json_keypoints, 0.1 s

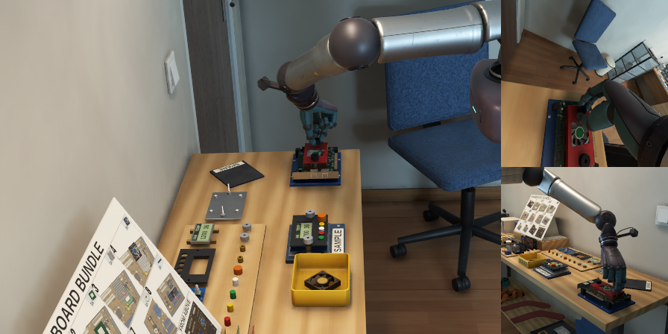R 508 -252 886, 0 0 -100, -42 -91 0, 10, tips 16 35 124, 23 61 125, 6 60 125, -10 40 61, -21 40 56. Base. Camera 335 1633 1756, 16 -88 -44, -99 -14 -8
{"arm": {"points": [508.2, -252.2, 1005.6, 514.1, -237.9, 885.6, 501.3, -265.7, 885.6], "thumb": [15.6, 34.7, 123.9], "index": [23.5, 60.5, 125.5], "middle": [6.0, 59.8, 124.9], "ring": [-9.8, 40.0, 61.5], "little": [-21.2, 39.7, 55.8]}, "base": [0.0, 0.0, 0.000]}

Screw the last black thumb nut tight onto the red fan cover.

{"arm": {"points": [508.3, -252.1, 1006.1, 512.8, -243.0, 886.2, 502.6, -260.2, 886.1], "thumb": [16.8, 52.6, 117.9], "index": [21.6, 50.1, 122.2], "middle": [5.9, 51.6, 121.7], "ring": [-9.8, 40.0, 58.5], "little": [-20.2, 40.7, 53.8]}, "base": [-0.2, 0.0, 0.000]}
